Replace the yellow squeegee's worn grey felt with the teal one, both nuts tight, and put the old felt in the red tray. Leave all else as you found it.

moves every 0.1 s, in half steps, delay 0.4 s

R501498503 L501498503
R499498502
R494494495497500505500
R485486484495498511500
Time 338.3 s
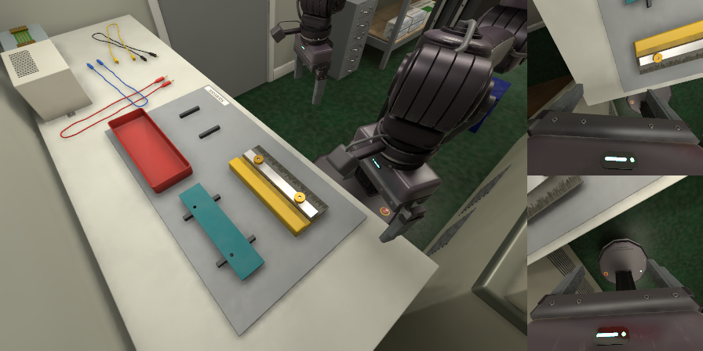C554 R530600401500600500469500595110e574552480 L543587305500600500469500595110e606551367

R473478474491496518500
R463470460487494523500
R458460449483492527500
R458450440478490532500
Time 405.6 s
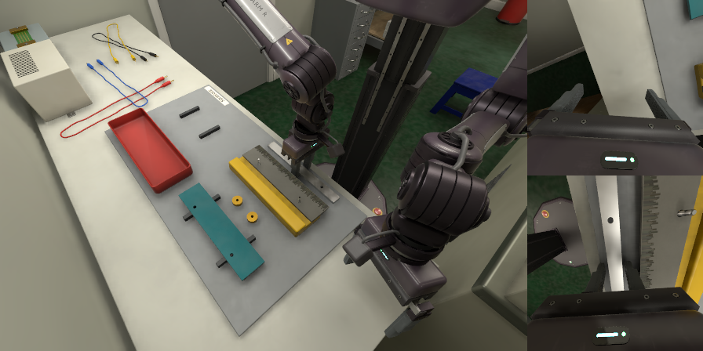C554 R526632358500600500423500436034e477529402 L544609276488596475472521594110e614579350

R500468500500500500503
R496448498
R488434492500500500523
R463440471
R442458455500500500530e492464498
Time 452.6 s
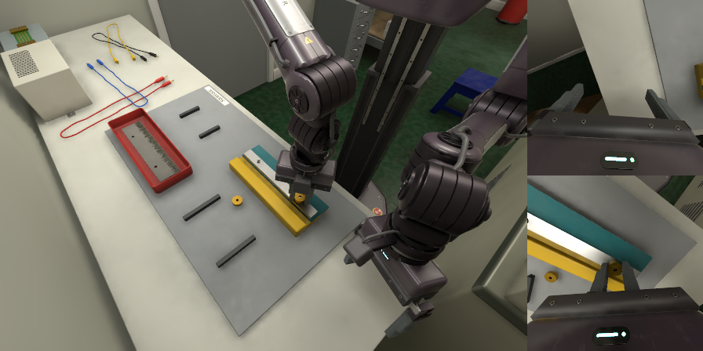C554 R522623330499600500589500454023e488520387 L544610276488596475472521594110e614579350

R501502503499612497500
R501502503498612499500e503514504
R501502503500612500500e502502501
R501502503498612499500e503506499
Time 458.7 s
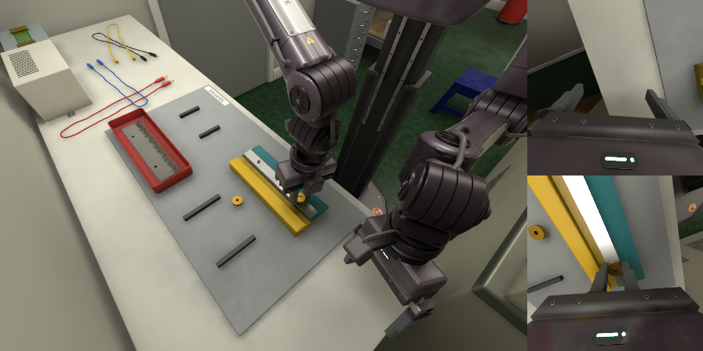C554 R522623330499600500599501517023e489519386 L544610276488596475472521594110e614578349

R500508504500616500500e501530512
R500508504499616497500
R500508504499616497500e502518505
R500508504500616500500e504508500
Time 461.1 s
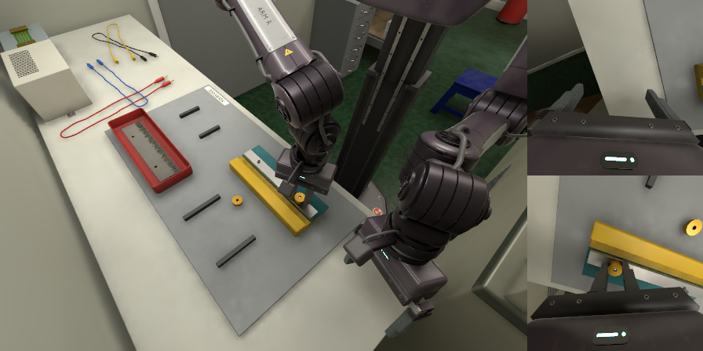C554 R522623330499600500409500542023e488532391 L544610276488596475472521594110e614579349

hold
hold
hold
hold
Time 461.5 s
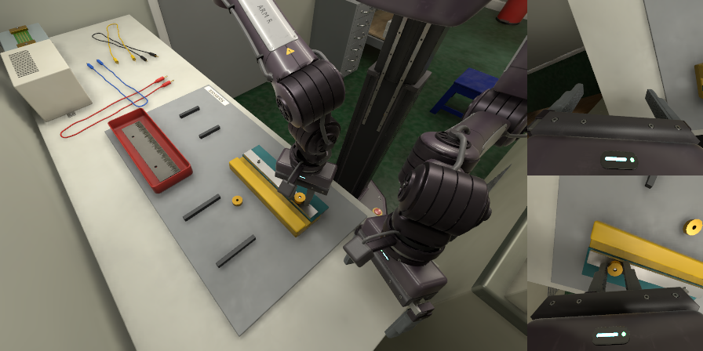C554 R522624330500600500409500542036e488531391 L544610276488596475472521594110e614578349

R500486500500480500500
R497474501500454500500e494460488
R485474504500428500500e486444493
R471480506500410500500
R461482508500402500500
R454484509500400500500
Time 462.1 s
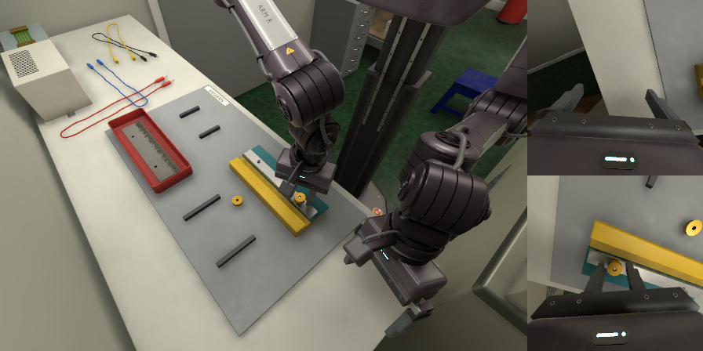C554 R521622330500600500405500533036e487527390 L544610276488596475472521594110e614578349

R443490508500398500500e485460508
R431496509500398500500e485466508
R431500509500400500500e487476509
R433504510499400502500
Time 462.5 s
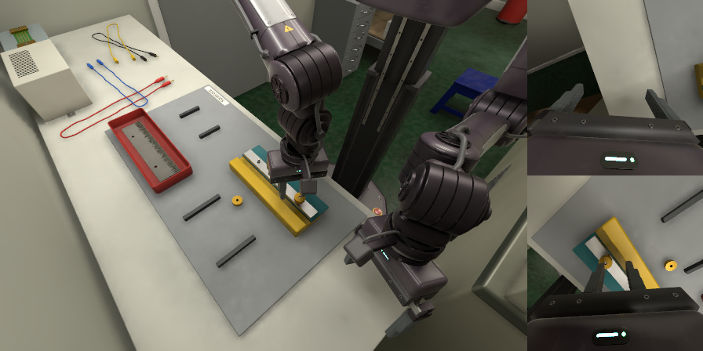C554 R515617331500600499406500465036e483518391 L544610276488596475472521594110e614579349

R436504509499398502500
R440506509500398500500
R455510507500400500500
R469516505499404502500e506496492
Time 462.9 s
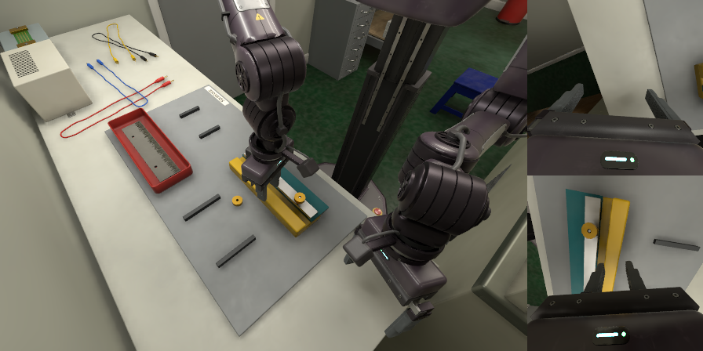C554 R500617332500600500458500409036e479511394 L544610276488596475472521594110e614579349

R479516503499424502500e505508494
R487514505500448500500e503514495
R492510503500470500500e504512495
R496504503499486502500e502512496
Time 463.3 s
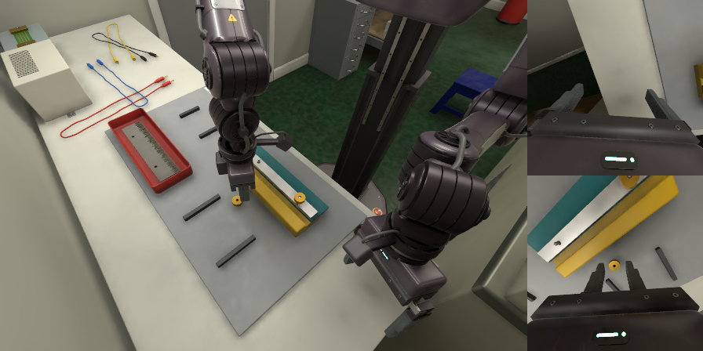C554 R488620333500600500533500406036e479507394 L544609276488596475472521594110e614579349

hold
hold
hold
R501520503
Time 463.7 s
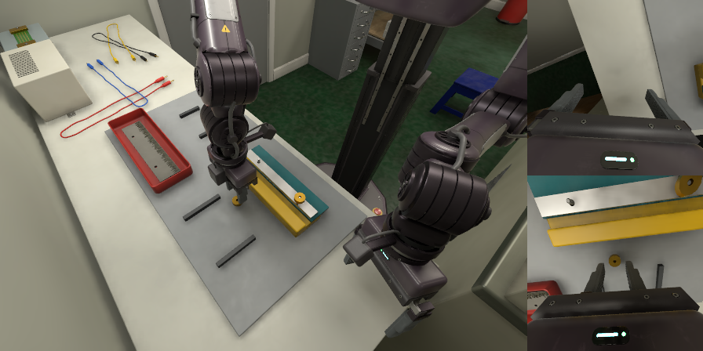C554 R485623333500600500563500423036e479509394 L544610276488596475472521594110e614579349

R499542502
R500542500
R502530501
R501516503
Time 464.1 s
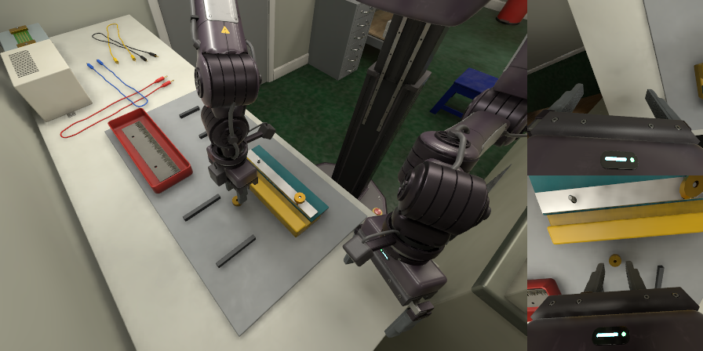C554 R485623333500600500564500423036e479510394 L544610276488596475472521594110e614578349

hold
hold
R501498503500500500464
hold
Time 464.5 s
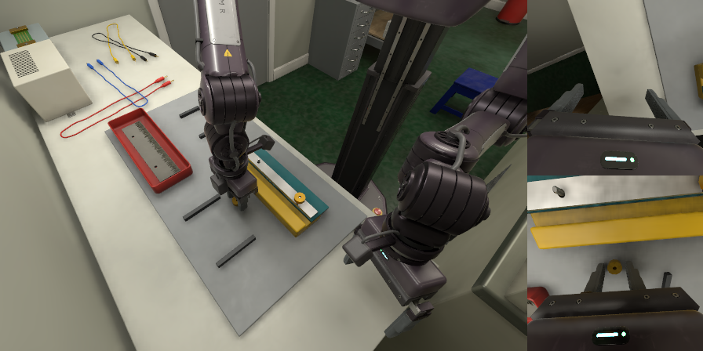C554 R485632333500600500564500423036e481515392 L544610276488596475472521594110e614578349

hold
hold
hold
hold
hold
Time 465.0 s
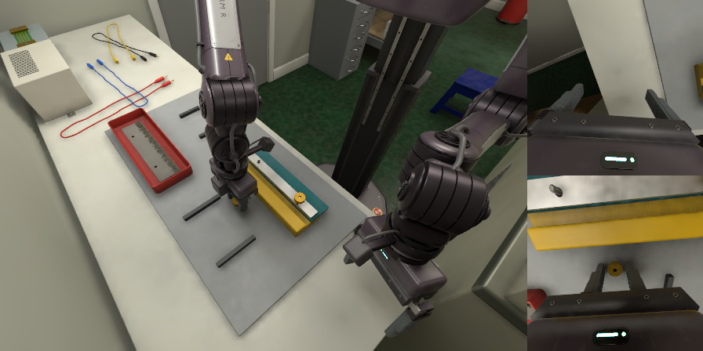C554 R485632333500600500564500423029e481515392 L544610276489596475472521594110e614578349

hold
R501486503500478500500e498500504
R501474503500454500500
R502468505500430500500e496476505
R504466511500412500500e493474506
R506466516500404500500e489474508
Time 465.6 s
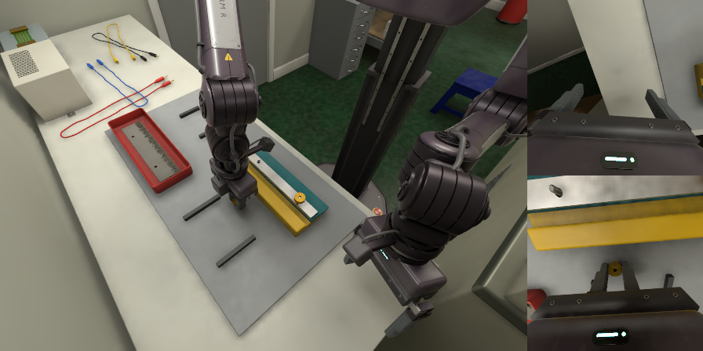C554 R485631333500600500566500425023e481515393 L544610276488596475472521594110e614578349

R508468521500400500500e490470511
R511472534500402500500e482472520
R514474544500402500500e476482533
R518482551500400500500e477486534
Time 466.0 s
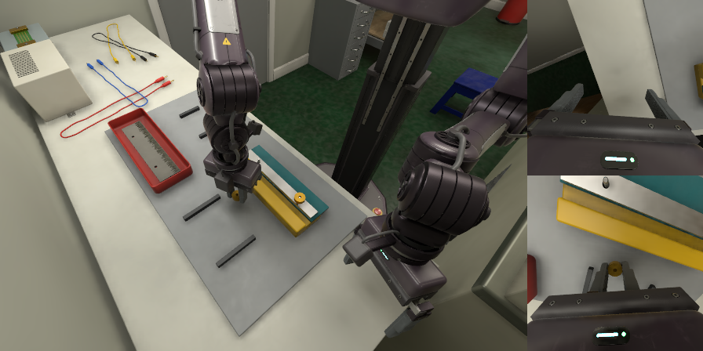C554 R485625334500600500596500473023e478509395 L544609276488596475472521594110e614579349

R519486553500400500500e481484531
R519492553502402501500e481492531
R520498551502402501500e485494526
R517502543500402500500e491502520
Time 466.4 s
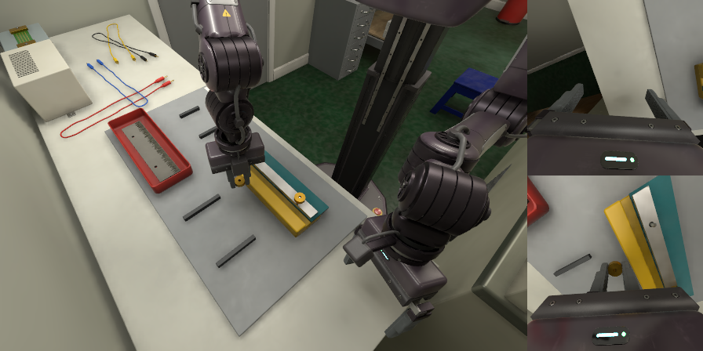C554 R488619342500600499588500547023e473503401 L544610276488596475472521594110e614579349

R511502532500406500500e494496513
R508502521500426500500e498490504
R506502516500448500500
R506502512500470500500
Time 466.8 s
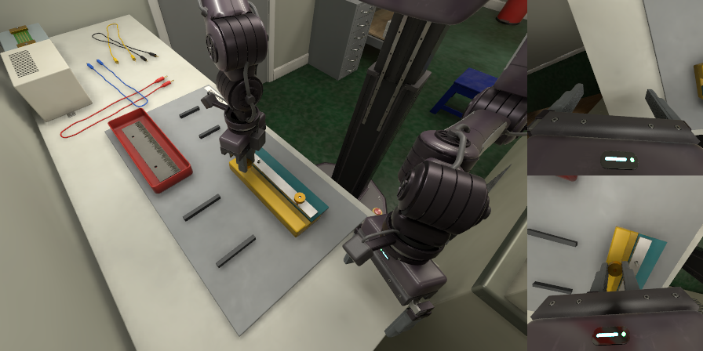C554 R492618353500600500531500595023e469502408 L544610276489596475472521594110e614579349

R504500506500486500500
hold
hold
hold
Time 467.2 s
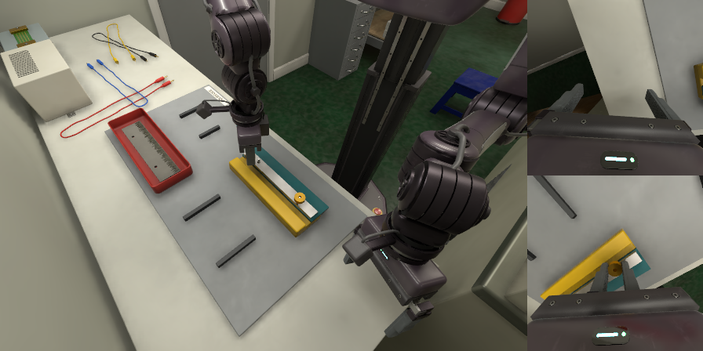C554 R493619358500600500481501598023e469499409 L544609276489596475472521594110e614578350

R510500502
R520502505
R523502507
R523502507
R515504505
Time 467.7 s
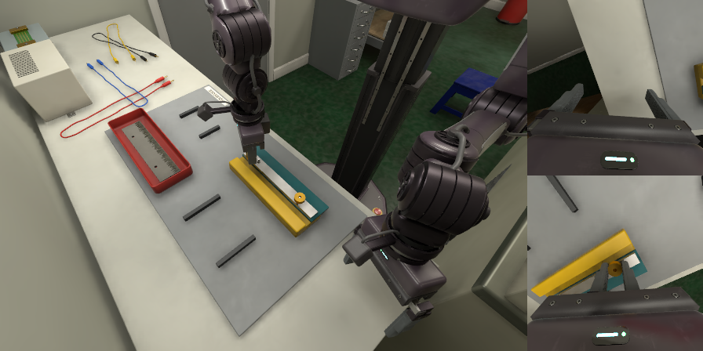C554 R493619358500600500478501598023e469499409 L544610276489596475472521594110e614578350

R505506503
R502508501
R500510500
R499510502
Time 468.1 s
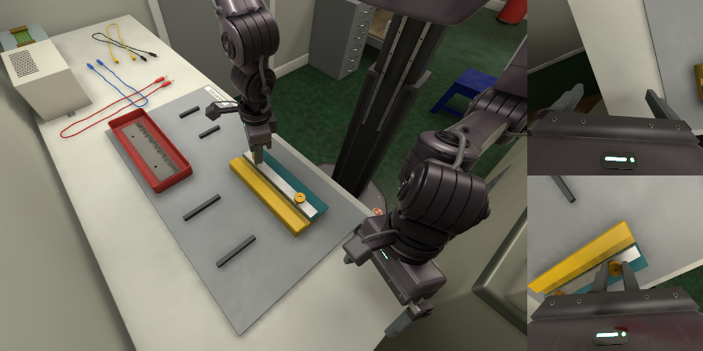C554 R498620359500600500478501598023e470500407 L544609276488596475472521594110e614578349

R501508503
R504506502
R502504501
hold
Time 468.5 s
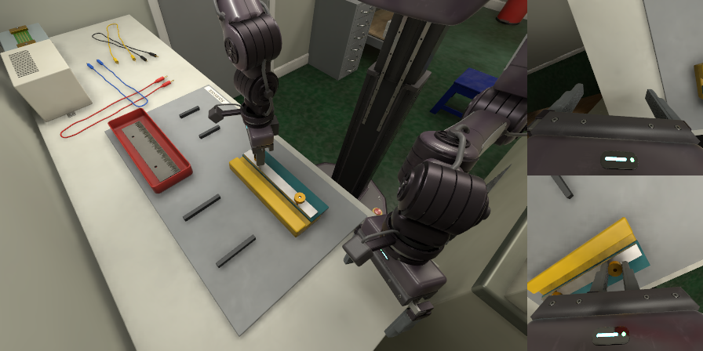C554 R498622359500600500478501598023e470502407 L544610276489596475472521594110e614578349

hold
R502502501500548500500
R502502501500598500500e487546523
R502502501500614500500 Le495502496
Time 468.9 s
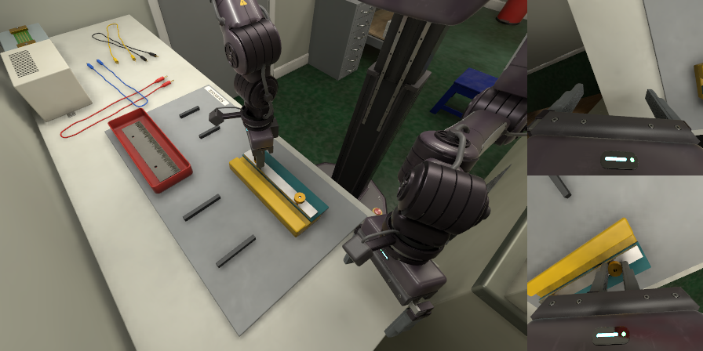C554 R498623359500600500478500598023e470502406 L544609276488596475472521594110e614578349

R502502501500614500500e492546523
R502502501500614500500
R502502501500616500500
R502502501500616500500
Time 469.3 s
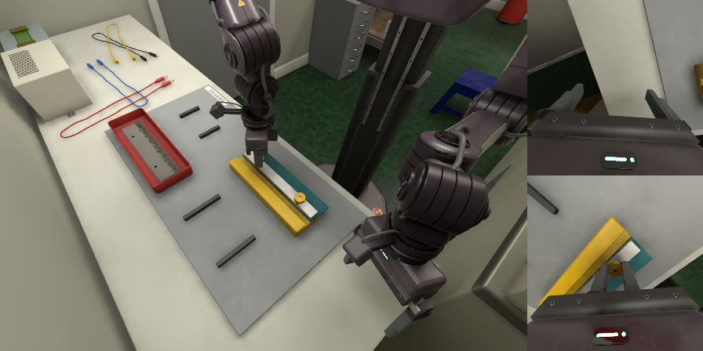C554 R498623359500600500525500597023e468509410 L544610276489596475472521594110e614579349

R502502501500616500500
R502502501498616499500e500520509
R502502501498614499500
R502502501500614500500
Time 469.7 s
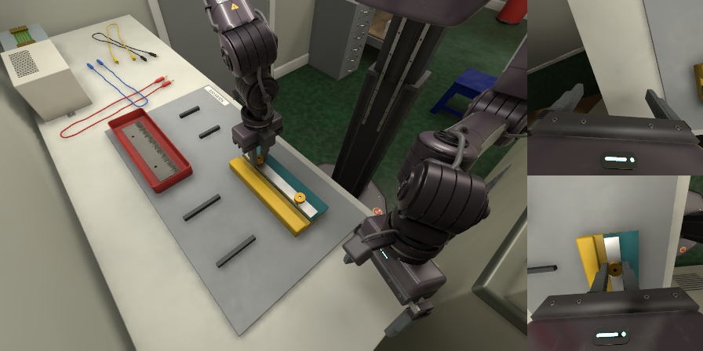C554 R498623359500600500590500543023e467517415 L544609276489596475472521594110e614579349

R502502501500616500500e503524508
R502502501498616499500
R502502501498614499500
R501502503498614499500
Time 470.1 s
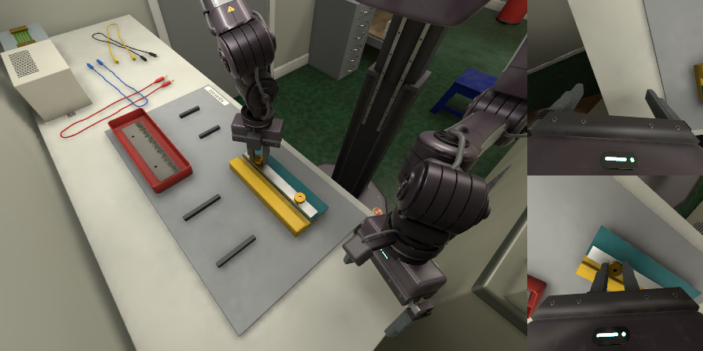C554 R498623359500600500591500458023e467522417 L544609276488596475472521594110e614579349

R501502503498614499500e505524509
R501502503500616500500
R501502503498616499500e503512504
R501502503498614499500e500502500
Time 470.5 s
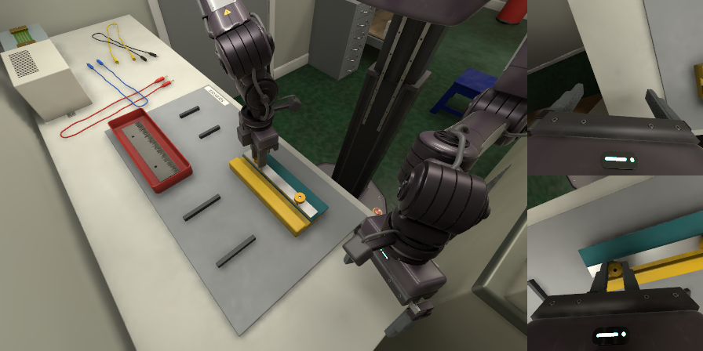C554 R498623359500600500526500403023e467527420 L544610276488596475472521594110e614578349

R501502503500614500500e500498496
R501502503500616500500
R501502503498616499500e501500498
R501502503498616499500
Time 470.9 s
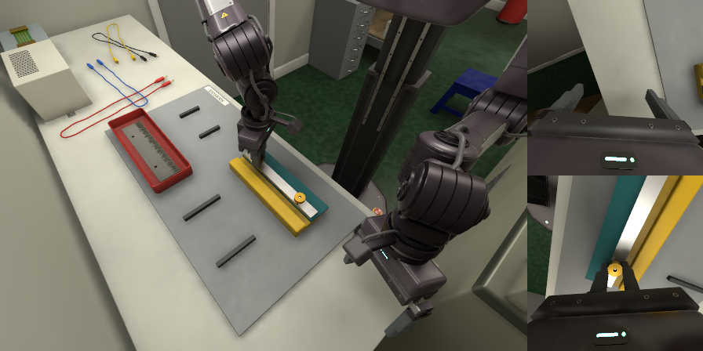C554 R498623359500600500442500418023e468529421 L544610276489596475472521594110e614579349

R501502503500614500500e502500496
R501502503500614500500e502500496
R501502503500608500512
R501502503500568500500
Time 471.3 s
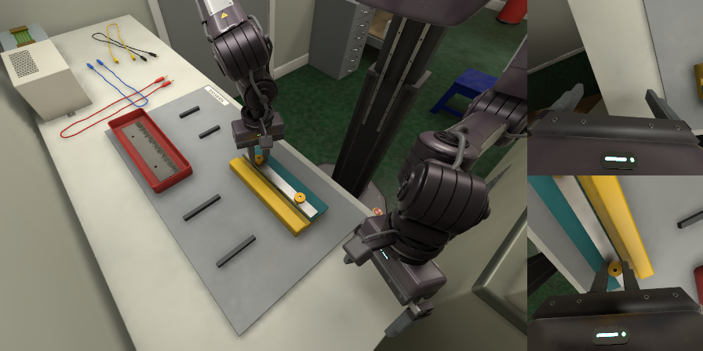C554 R498623359500600500400500492023e468530422 L544609276489596475472521594110e614579349

hold
hold
hold
R502498501498500499500
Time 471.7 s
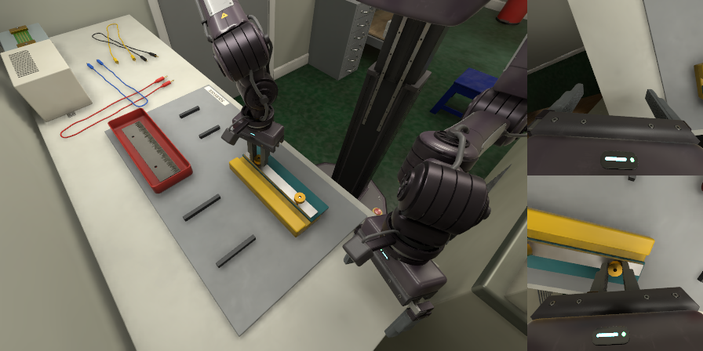C554 R498623359500600500425500566023e468531422 L544610276488596475472521594110e614578349

R502498501498492499500
R502496501500452500500
R502494501500410500500e496476485
R503494499500392500500
